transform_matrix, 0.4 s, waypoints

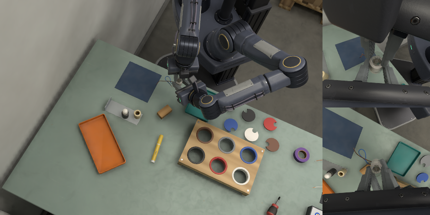R 359 292 183, 0 0 -100, -95 30 0, 21. L 358 295 146, 9 -82 -57, -99 -12 0, 29. Camera 782 841 1450, -22 -33 -92, -91 40 8
right matrix: -0.300 -0.954 -0.002 0.359 -0.954 0.300 -0.001 0.292 0.001 0.001 -1.000 0.183; gripper: 0.021
left matrix: 0.068 -0.993 0.094 0.358 -0.567 -0.116 -0.815 0.295 0.821 0.002 -0.571 0.146; gripper: 0.029

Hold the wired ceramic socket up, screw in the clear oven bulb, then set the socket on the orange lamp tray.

right matrix: -0.302 -0.953 -0.001 0.359 -0.953 0.302 0.000 0.292 0.001 0.001 -1.000 0.184; gripper: 0.034
left matrix: 0.070 -0.993 0.097 0.358 -0.567 -0.120 -0.815 0.296 0.821 0.002 -0.571 0.145; gripper: 0.024
